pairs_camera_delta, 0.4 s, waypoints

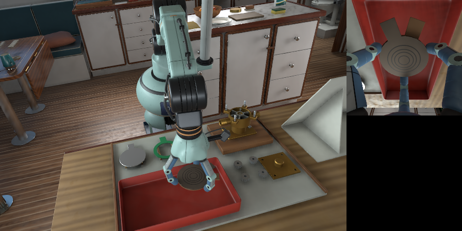R 50 161 667, 9 82 57, -28 57 -77, 83, tips 0 -52 147, 44 25 147, -40 23 146. Base. Camera 593, -8 -82 -56

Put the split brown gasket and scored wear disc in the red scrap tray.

position x=+0 y=+4 z=+4 rotation rx=-0.2 ry=-0.1 rz=-0.1 grip=-15 thumb thumb_x=+0 thumb_y=+5 thumb_z=+0 index index_x=-9 index_y=-5 index_z=-1 middle middle_x=+6 middle_y=-3 middle_z=-1 | base forward=+0 left=+0 turn_left=+0.0
